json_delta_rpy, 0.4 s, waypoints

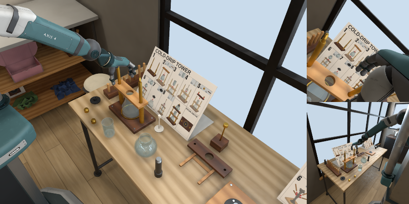R 175 600 293, -1 6 -100, 24 97 6, 72, tips 15 3 125, 21 90 125, 4 91 125. Base. Camera 833 18 993, -46 55 -70, 77 64 0

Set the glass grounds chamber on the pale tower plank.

{"arm": {"position": {"x": -11.8, "y": -82.2, "z": -36.6}, "rotation": {"roll": -1.0, "pitch": -0.1, "yaw": 0.0}, "grip": 0.76, "thumb": {"thumb_x": 0.1, "thumb_y": -0.5, "thumb_z": 0.2}, "index": {"index_x": 0.0, "index_y": -0.2, "index_z": 0.0}, "middle": {"middle_x": -0.1, "middle_y": -0.2, "middle_z": 0.0}}}
